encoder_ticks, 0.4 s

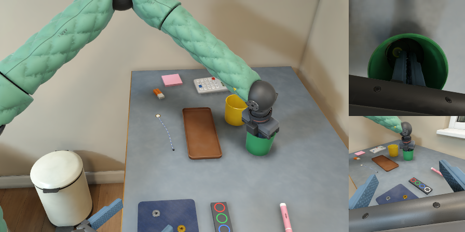R joints 44 25 -27 143 -128 67 9, 570 21 260, 49 86 -13, 86 -47 18, 110. L joints -47 136 25 93 -75 56 77, 853 505 36, 18 18 -97, 70 -71 0, 5. Torso joints 476. Camera 669 -288 759, -10 77 -63, 99 13 1
2544,2335,1737,3676,595,2806,2154,110,1513,3591,2333,3108,1192,2685,2920,5,476

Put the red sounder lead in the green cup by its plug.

2544,2335,1737,3676,595,2806,2155,110,1513,3591,2333,3107,1194,2686,2919,22,476
